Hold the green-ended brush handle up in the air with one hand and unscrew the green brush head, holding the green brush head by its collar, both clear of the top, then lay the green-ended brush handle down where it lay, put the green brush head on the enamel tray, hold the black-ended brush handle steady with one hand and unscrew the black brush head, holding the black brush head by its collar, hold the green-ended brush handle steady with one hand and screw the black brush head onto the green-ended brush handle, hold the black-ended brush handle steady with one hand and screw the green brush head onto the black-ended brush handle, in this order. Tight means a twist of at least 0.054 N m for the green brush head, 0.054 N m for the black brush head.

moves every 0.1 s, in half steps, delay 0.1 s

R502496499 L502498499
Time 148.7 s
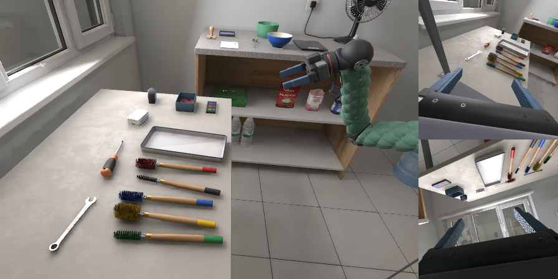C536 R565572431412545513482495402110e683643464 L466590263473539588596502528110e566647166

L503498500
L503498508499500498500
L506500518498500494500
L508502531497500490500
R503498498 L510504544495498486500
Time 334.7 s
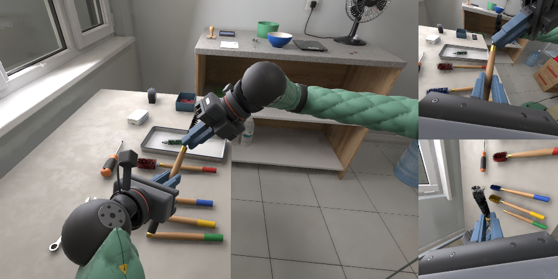C536 R492584355428570498567569528011e593596451 L486596340535537586593500462016e532604188

R501500502518462551500
R501498502525450564500e596540553 L503496500
R501500502529444573500
R503498500528446571500e600536545
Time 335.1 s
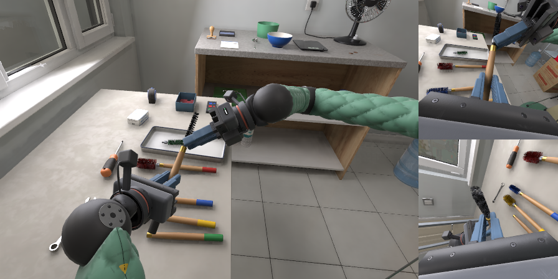C536 R491584355410540482526581552011e607602460 L486596340535537586593500462016e532603188

R503502500528448571500
R502500499529448570500
R502500499529448570500e550538508 L502496496
R502500499527450570500
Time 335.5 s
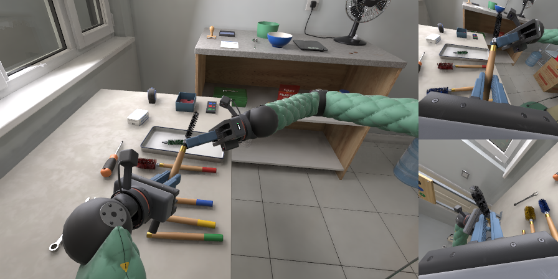C536 R492584355413501451464567565011e626608468 L486596340535537586593500463016e532603188

R502500499527450570500
R503500500527452570500e477494492
R503498500528450571500e455496483
R502500499531448572500 L502496496
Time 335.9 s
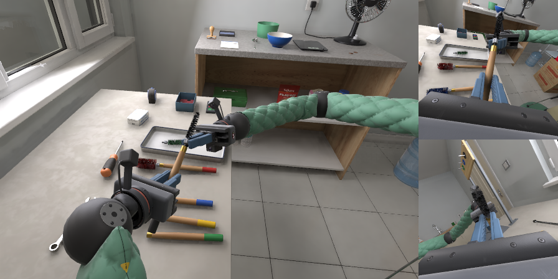C536 R492584355442475422419526552011e629610468 L486596340535537586593500463016e532603188

R499498498533446575500
R500498497533444578500
R500498497535444581500
R500496497539440586500
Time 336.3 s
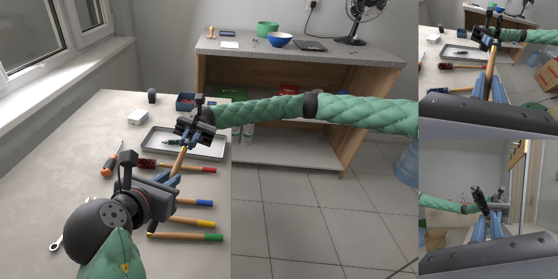C536 R492585356492476403406469516011e614608462 L486596340535537586593500463016e532604188

R500494497540438588500
R501494494539436590500
R501494494538436589500
R502492496538436589500
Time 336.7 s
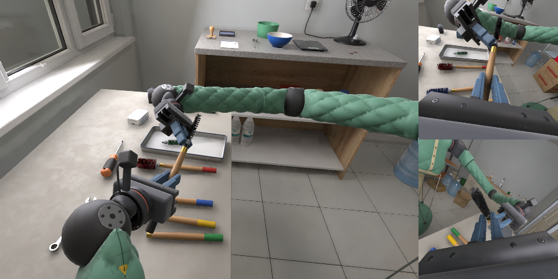C536 R491585356540513409447422466011e591598449 L485596340535536586593500462016e532604188

R502492496538436589500
R504494495539436590500
R502494496541434592500e459420468 L503496500
R503494498539436590500
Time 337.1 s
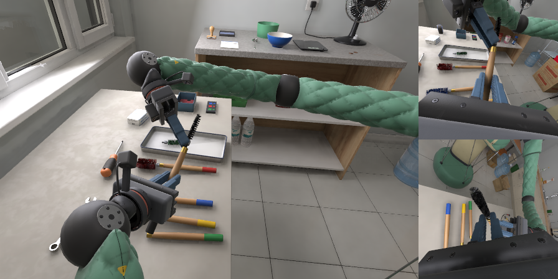C536 R491585355549564442523426437011e577583438 L486596340536536586592500462016e532604188

R503494498540436588500
R503496498538436589500
R503496498538434589500
R503496500538434589500
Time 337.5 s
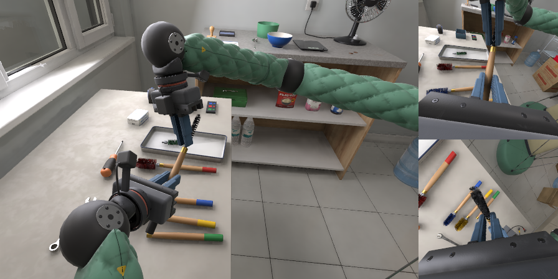C536 R492584355514597480583478449011e577570440 L485596340536536586592500461016e532604188

R504496499538436589500
R504496499538436589500
R503498498538434589500
R502498499537436587500
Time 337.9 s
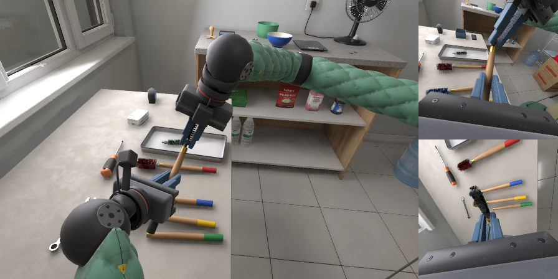C536 R492584355455589500589545494011e588567451 L486596340536537586592500461016e532604188

R502498499536438585500
R504498499529448570500
R504500499522462551500e554548530
R503500498512480526500
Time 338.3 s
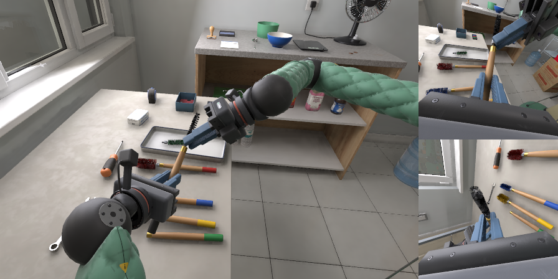C536 R492584355416553490546580538011e604575463 L486596340535537586592500462016e532603188

R500500497504492509500
L499496496
hold
hold
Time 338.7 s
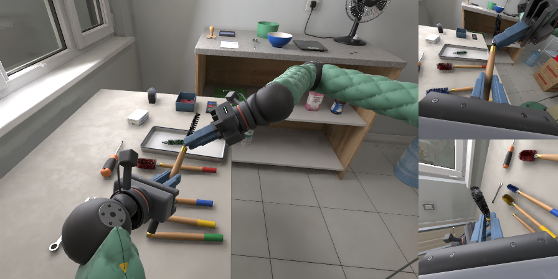C536 R492584355413547487537582543011e609578466 L486596340535537586592500462016e532603188

hold
R502496496 L503496498
hold
hold
R502498496 L502496499
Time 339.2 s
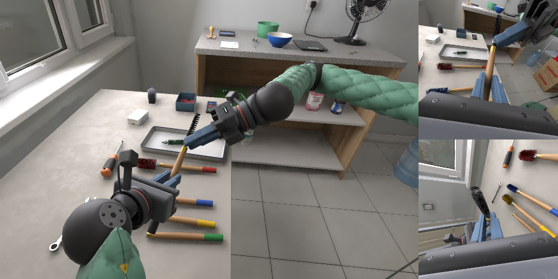C536 R492584355413547487538582543011e609578466 L486596340535537586593500462016e532604188

hold
hold
R502498496500498500513
hold
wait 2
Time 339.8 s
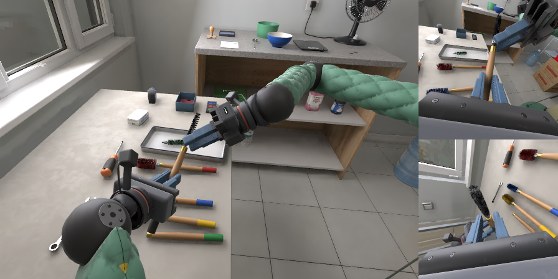C536 R492584355413547487537582544024e608578466 L486596340535537586592500462016e532604188

R500494497497508490500
R499492496496518471500
R498492494486534448500
R499494496475552429500
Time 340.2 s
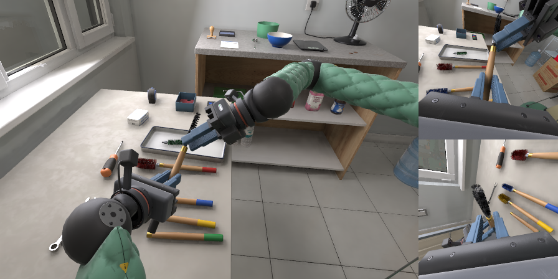C536 R492584355419558492552577538024e605576463 L486596340535537586592500462016e532604188

R502496496468564417500 L500496497
R502494496465568412500
R502494499465570412500e416482423
R502496499463570410500e431468434
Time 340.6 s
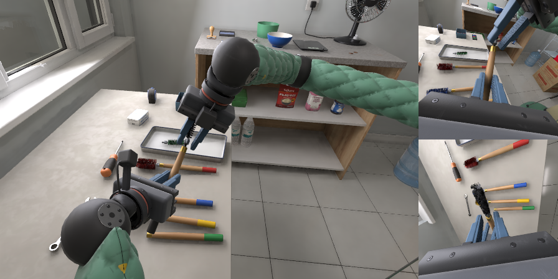C536 R491584354464593501593536490024e587569450 L485596340536537586592500462016e532604189

R502496499463570410500e449454448 Le499502508
R501494502465568412500e460474455 L504496499e497504510
R502496503465570412500 Le497510512
R501498502464568415500 L501496502
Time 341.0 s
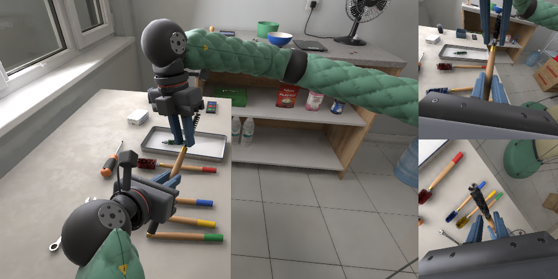C536 R491583354524595479577468444024e577561440 L486596340535536586592500462016e532603188

R501500502464568415500
R501500502463566416500
R503500500462570411500e516580511 L504496499
R504500502463568413500
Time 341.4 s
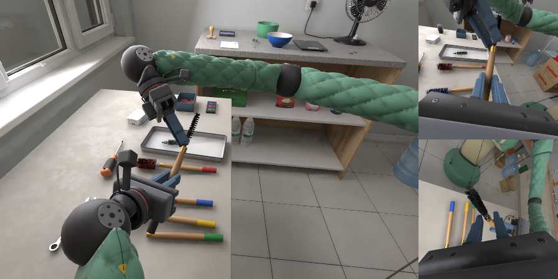C536 R491584355553558438509424436024e575573438 L485596340535537586592500462016e532603188

R506500501464568415500
R506502501463568416500
R504500502462572411500
R503500500462572411500e604570567
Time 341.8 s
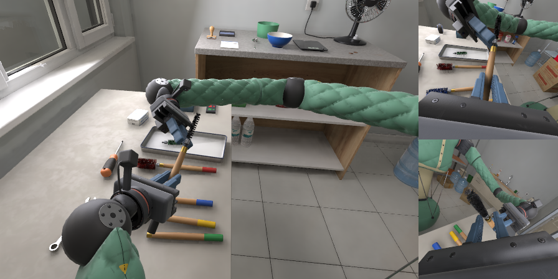C536 R491584355535509407436429469024e588589448 L486596340535537586592500462016e532603188

R504498499463568416500
R506498498465566419500
R506500498466564421500 L500496497
R505498496469562424500
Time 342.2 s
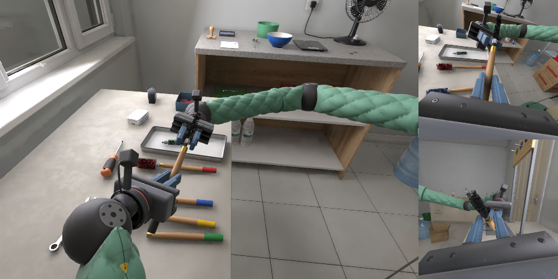C536 R491584355483478404404479521024e611599463 L486596340535537586592500462016e532603188

R505500496470560425500
R506498495472558431500
R506500495474554435500
R505498494476552438500
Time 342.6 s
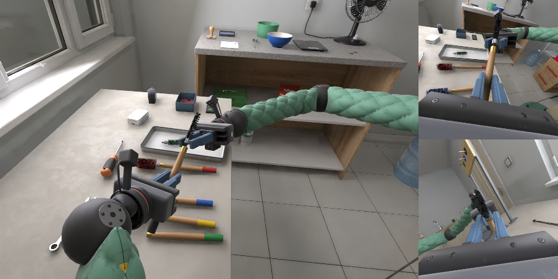C536 R491584355435481426425535556024e627604470 L486596340535537586592500462016e532603188

R505496494475552436500
R507496492475550436500
R505494496475550439500e443518467
R504492495475552436500
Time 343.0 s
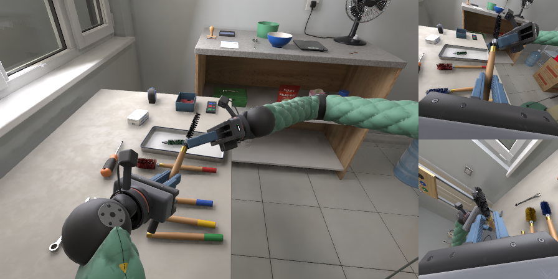C536 R492584355411507455473571565024e627612467 L486596340536537586592500462016e532603188

R504492495476550438500
R505492494479548441500
R506494495483540450500e415480456
R506492498489526468500
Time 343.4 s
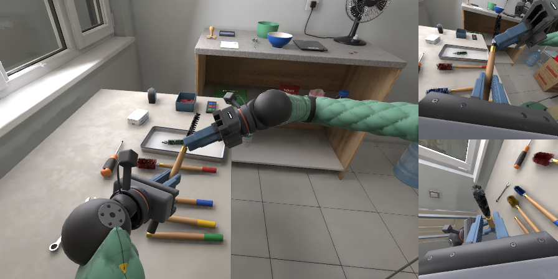C536 R492584354411541483527581552024e611611458 L486596340536537586592500462016e532603188

R504492499495512486500
L503496500
hold
hold
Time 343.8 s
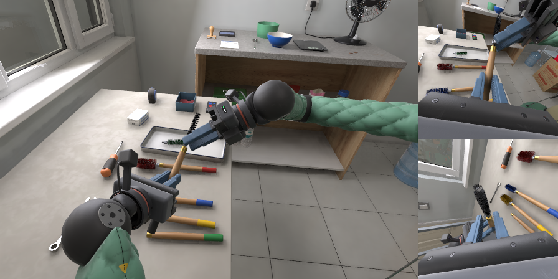C536 R492584354414550488540579546024e604609455 L486596340535537586592500462016e532603188

hold
R502496499 L502496499
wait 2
R501498502498500501500
R500498503497498502476 L503498498
R500498500497498502500
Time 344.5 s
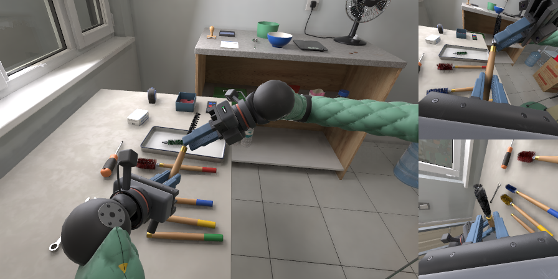C536 R492584355414550488540580546024e604609455 L486596340535537586592500462016e532603188

R502498499
L502496499
hold
hold
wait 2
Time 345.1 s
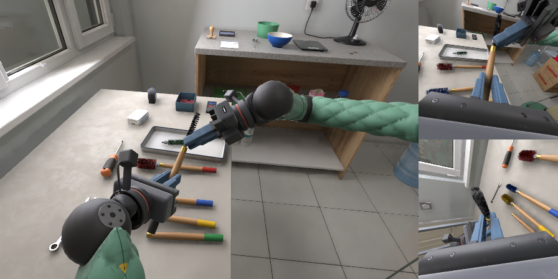C536 R492584355414549487538581545011e605610455 L486596340536537586592500462016e532603188

R502498496
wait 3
R502498499506486518500
R502498499515472537500
R501500502522460553500e580526538
R502498499525454564500
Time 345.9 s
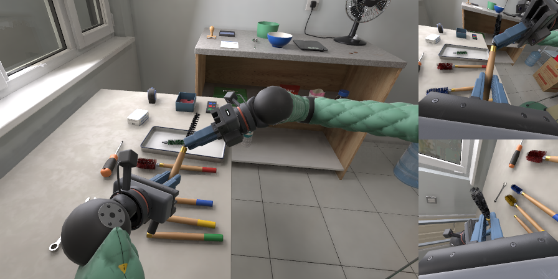C536 R492584355410539481524582551011e610612458 L486596340535537586592500462016e532603188

R502500499527450567500e584532530
R503502498527450567500e567542513
R502502499528452564500e544524510
R500502497526454565500
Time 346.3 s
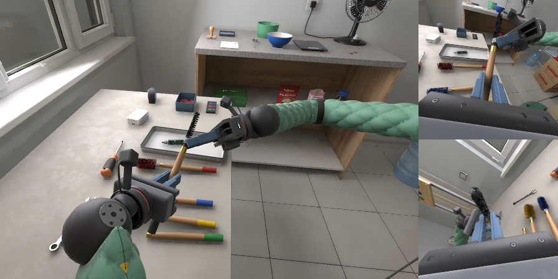C536 R492584355412503453469570564011e627618464 L486596340535537586593500462016e532603188

R500498497525458561500 L502492499
R502498499524460559500 L503494498
R502498499526458558500
R500498500529454566500
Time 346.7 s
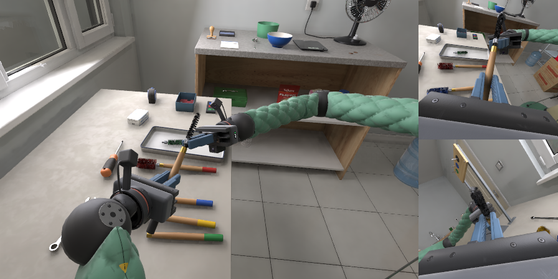C536 R492584355435477427425535556011e629607469 L485596340535537586593500462016e532603188

R502498499532448573500
R500500497535446578500
R500498497536442583500
R499496496539440586500
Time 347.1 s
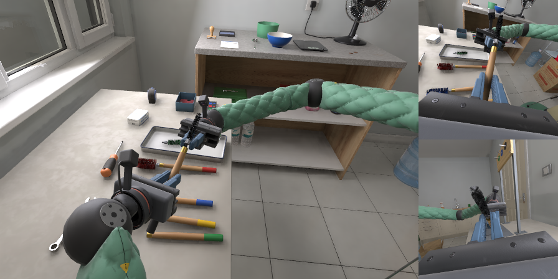C536 R492585355480473406405481526011e615596466 L486596340535537586593500462016e532603188

R499496496541438589500 L503494498
R502494496541436592500
R502494496541434592500 L504496499
R501494494539436590500e404422424
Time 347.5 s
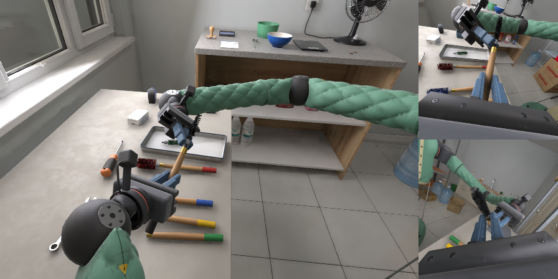C536 R492585355532503405435428475011e593588453 L485596340535536586593500462016e532603188

R501494494539436590500
R502494496539436590500
R502494496541434592500
R503494498541434592500
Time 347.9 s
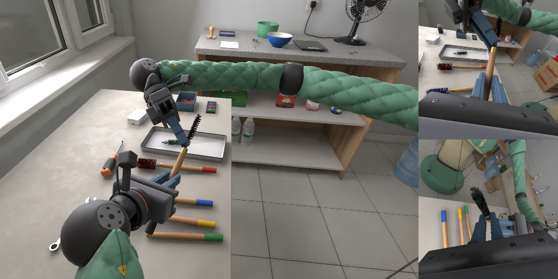C536 R492585355552555434507420440011e579571442 L485596340536536586592500462016e532604188

R503494498541434592500e495440494
R503494498539434590500
R502494499538434589500
R502496499538434589500
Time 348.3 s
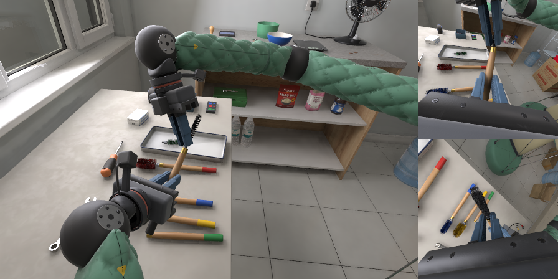C536 R492584355523594475575466443011e579558442 L486596340536536586592500461016e532604188

R503496500537436587500
R503496500536436585500e551516549
R503496498537434590500
R502498499537436590500
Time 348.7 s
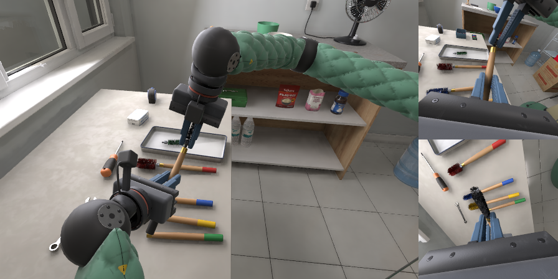C536 R492584355467594499593533485011e589555451 L486596340536536586592500462016e532604188

R502498499537436590500
R504498499531444576500
R505498496524456559500
R503496498514476532500
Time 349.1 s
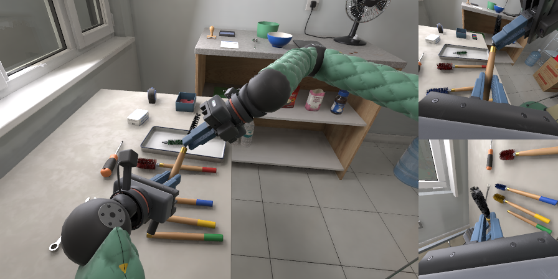C536 R492584355419559493554577534011e604564464 L486596340535537586592500462016e532603188

R502498499505490514500 L500496497
R503494500
R504494502
R504494502
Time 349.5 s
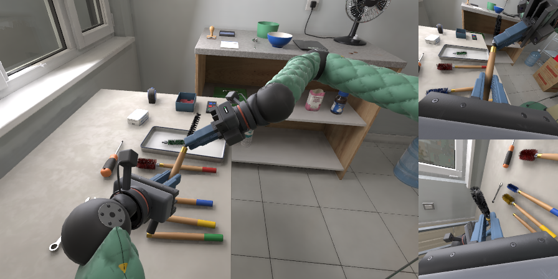C536 R492584355413547487537582543011e610567467 L486596340536537586592500462016e532604188

hold
L502498499
hold
hold
R502496499
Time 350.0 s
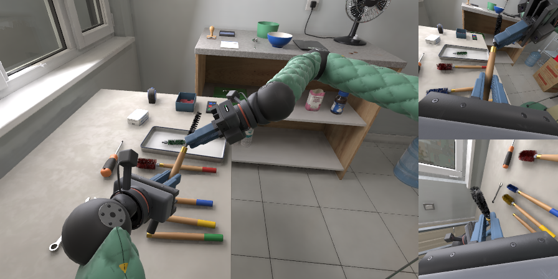C536 R493584356413547487537582543011e610567467 L486596340535537586592500462016e532604188

hold
hold
R502496499
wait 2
R508486511e506490505
R513474528 L502496499500498500500
R520462547 L502500506496492498500
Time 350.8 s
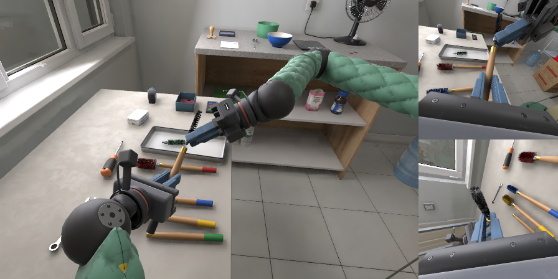C536 R493582358413547487537582543011e611566468 L485596340535536586592500462016e532604188

R521458562 L502504513493482498500
R516460575 L501508524491472494500
R508464588 L500512530488464494500
R503470592e563492525 L498518534485458493500
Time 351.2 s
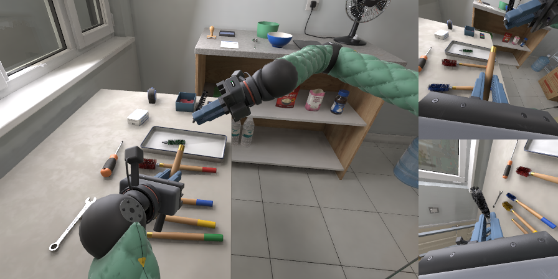C536 R496575372413547487537582543011e623563474 L485597344524540588597495476016e532601187

R499474593e557492520 L497518537482454493500
R500480577e546494516 L499518536481452491500
R498484564 L499518536481452491500
R500486544 L499518533482452493500
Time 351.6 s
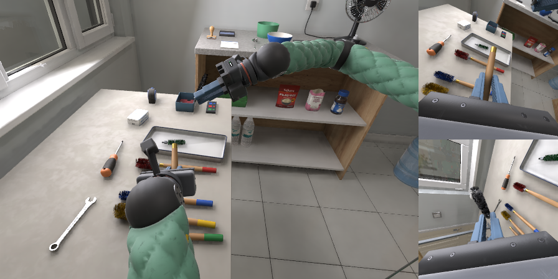C536 R496571390413547487537582543011e637561479 L485602352498551586599489509016e529588186

R499490528 L501518534481452491500
R501494514 L502518533483452490500
L499518533483450490500
R502496496 L501518532484452492500
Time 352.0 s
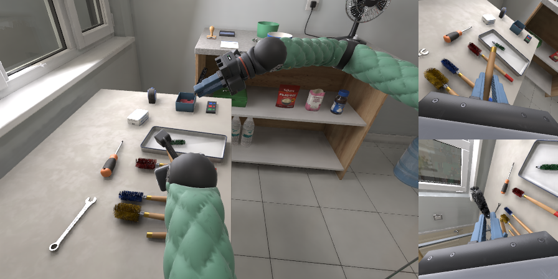C536 R496569396413547487537582543011e641561481 L484607360474562574589486543016e525573193

L503518530482452493500
L504518529482450493500e483492595
L504518529481450491500e484486603
L504520529481452491500e488488608
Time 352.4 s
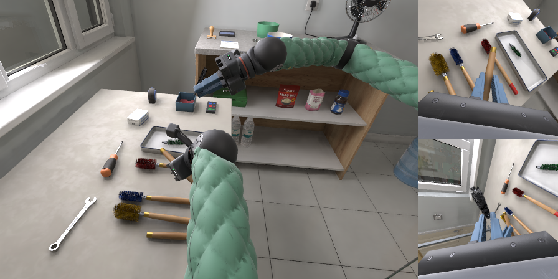C536 R495569395413547487537582543011e641560481 L484611367455571554568488573016e521571209

L504528529481452491500e492496613
L507536530483452490500e496500612
L509552528483452490500
L507568520485462493500
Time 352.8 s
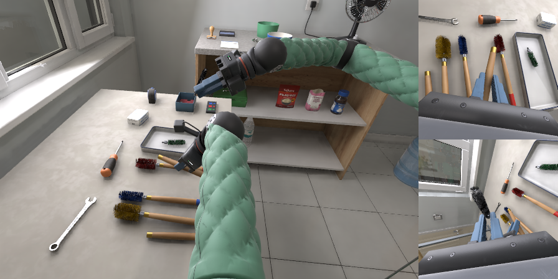C536 R496570396413547487537582543011e641560481 L485618373446580527539495592016e519568229

L507586512489474496500
L504584505495486496500
L503570500
L503550498
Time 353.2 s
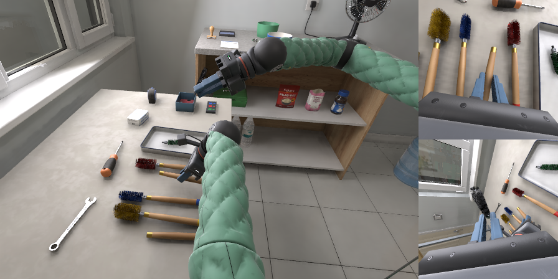C536 R496569395413547487537582543011e641560480 L485635376446583512522500597016e520575243

L503530498
L503518498
L502508499500500500521
hold
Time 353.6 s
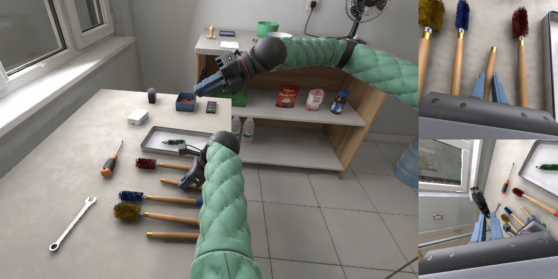C536 R496569396413547487537582543011e641560481 L486642376446583512523500597016e520580244

hold
hold
hold
hold
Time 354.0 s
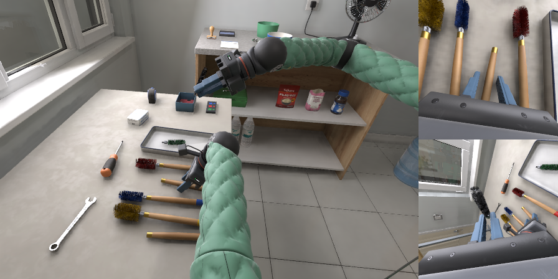C536 R496569395413547487537582543011e641560481 L486642376446583512523500597037e520580244

hold
hold
L500496497
hold
L502496496
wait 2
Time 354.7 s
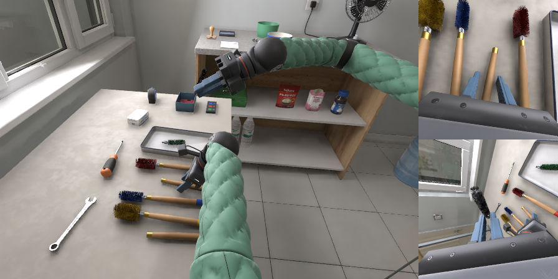C536 R496569395413547487537582543011e641560481 L486642376446583512523500597037e520580244

L502478499
L502458499e499480506
L500434497
L502424493
